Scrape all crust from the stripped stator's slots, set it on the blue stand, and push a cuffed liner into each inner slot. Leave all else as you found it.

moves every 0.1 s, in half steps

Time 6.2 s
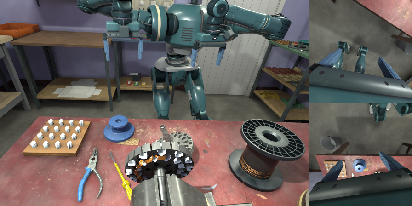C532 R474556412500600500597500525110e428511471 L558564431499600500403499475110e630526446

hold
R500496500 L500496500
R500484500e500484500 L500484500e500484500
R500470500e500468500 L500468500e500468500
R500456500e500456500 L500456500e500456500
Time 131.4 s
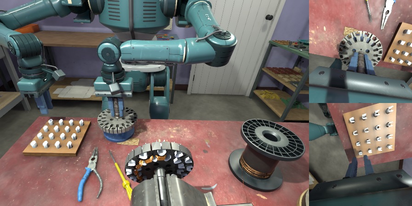C532 R412590373499600500502500400020e355532421 L472589370501600501400501500018e546531374

hold
L500504503500500500500
hold
R500498500
hold
hold
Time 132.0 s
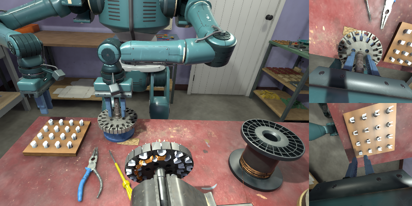C532 R412590373500600500502500400020e355532421 L471590370500600500400500500033e546532374

L500490500
L500474500
L500448500
L501426499
L501414499
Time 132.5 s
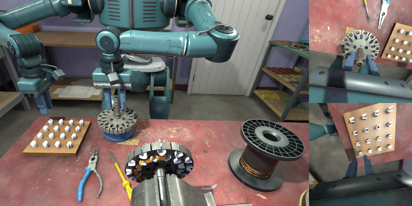C532 R412590373500600500502500400020e355532421 L472580370500600500400500500033e546527373

L506414500
L537432503
L574456506
L605478509
L620486510
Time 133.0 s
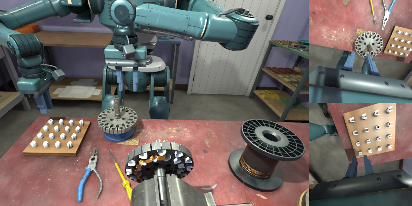C532 R412590373500600500502500400020e355532421 L485565371500600500400500500033e559519374

L627490512
L629492513
L629494513
L627492512
L627492512503500500500
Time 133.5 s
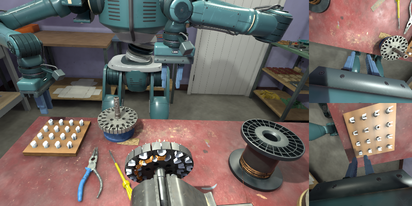C532 R412590373500600500502500400020e355532421 L519562373500600500400500500033e591517392

L627492512
L629492513
L627492512
L623492510
R500504500 L613492509
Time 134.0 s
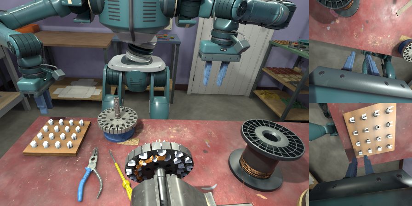C532 R412590373500600500502500400020e355532421 L552560376499600500400499500033e611511422

R500528500 L585494509
R500548500 L554498506
R500540500 L525498500
hold
L500500500
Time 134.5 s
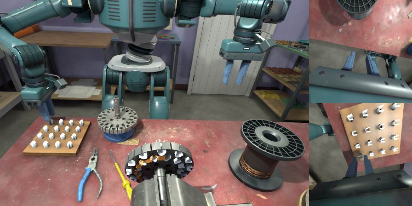C532 R412597373500600500502500400020e356535421 L565559377500600500400500500033e614509434

hold
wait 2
R499500499
L500500497
hold
hold
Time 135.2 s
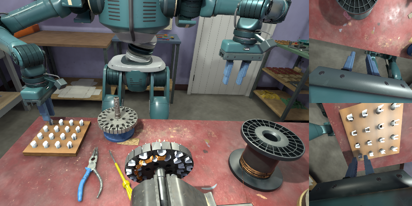C532 R412597372500600500502500400020e356535421 L565559377500600500400500500033e614509433

hold
R500514500
R499526501
R499526501
R500516500
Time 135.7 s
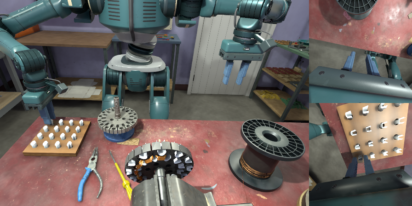C532 R412602373500600500502500400020e356536422 L565559377500600500400500500033e614509433

hold
hold
R500500500500500500492
hold
R500500500500500500493
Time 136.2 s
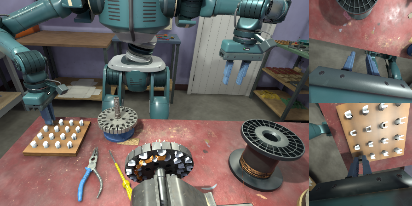C532 R412602373499600500502500400011e356536422 L565559377500600500400500500033e614509433

R500500500500500500495
hold
hold
R500500500500500500496
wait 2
R501478501500502500500
R508456503500512497500
R533454504501544496500
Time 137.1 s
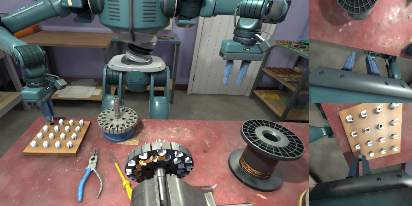C532 R413596373501600500494500400011e356535422 L565559377500600500400500500033e614509433

R558464507504576496500
R574472509503596494500 L500502500
R576474512501602493500
R579476512501606493500
R578476510500606494500
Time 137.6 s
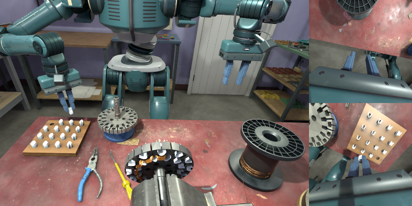C532 R433589375506600499419504441011e364544414 L565559377500600500400500500033e614509433

R579474509497606494500e558556470
R576476509496606493500e568558472
R574478509496604493500e578558473
R572482507494602494500e575536462
R572488510494602497500e567504445
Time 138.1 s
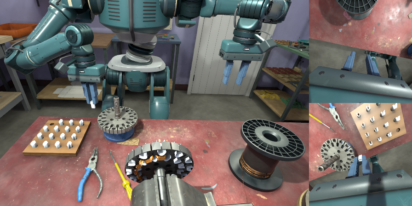C532 R452583377506599489405509530011e381557406 L565559377500600500400500500033e614509433

R572494513494600497500e562482432 L500500500
R566500513494594497500e564476434
R561504513494586500500e564476439
R541510510496560499500e544478459
R517514506499528499500e516486482
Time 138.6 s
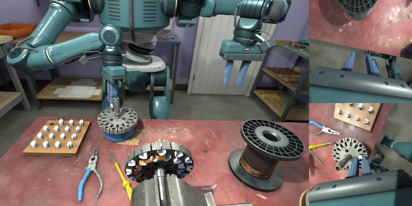C532 R467584380496598483447512584011e397552390 L565559377500600500400500500033e614509433

R501510501e499494496
R499504499
hold
R500500500
hold
R501506501
